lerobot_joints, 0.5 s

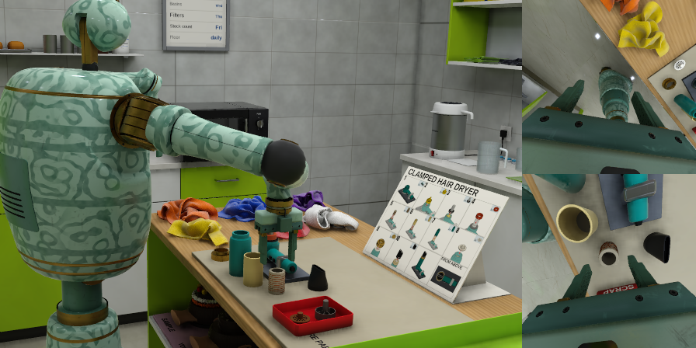R joints 70 68 -91 117 -135 90 -45, 366 -323 104, 0 -1 -100, 94 -34 0, 66. L joints 106 63 -97 123 134 -111 111, 376 270 287, -1 0 -100, 26 -96 0, 86. Torso joints 424. Base. Camera -750 -1437 647, 67 71 -21, 73 -68 3
{"right_j1.pos": 70.4, "right_j2.pos": 68.1, "right_j3.pos": -90.6, "right_j4.pos": 117.3, "right_j5.pos": -134.8, "right_j6.pos": 89.5, "right_j7.pos": -44.9, "right_grip.pos": 60, "left_j1.pos": 106.1, "left_j2.pos": 62.6, "left_j3.pos": -96.7, "left_j4.pos": 123.0, "left_j5.pos": 133.6, "left_j6.pos": -110.7, "left_j7.pos": 111.3, "left_grip.pos": 78, "t1.pos": 424.1, "forward.pos": 0.0, "left.pos": 0.0, "turn_left.pos": 0.0}

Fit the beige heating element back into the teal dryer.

{"right_j1.pos": 67.8, "right_j2.pos": 66.6, "right_j3.pos": -91.1, "right_j4.pos": 114.6, "right_j5.pos": -135.1, "right_j6.pos": 86.6, "right_j7.pos": -44.3, "right_grip.pos": 60, "left_j1.pos": 106.1, "left_j2.pos": 62.6, "left_j3.pos": -96.7, "left_j4.pos": 122.9, "left_j5.pos": 133.6, "left_j6.pos": -110.7, "left_j7.pos": 111.3, "left_grip.pos": 78, "t1.pos": 424.1, "forward.pos": 0.0, "left.pos": -0.2, "turn_left.pos": 0.0}
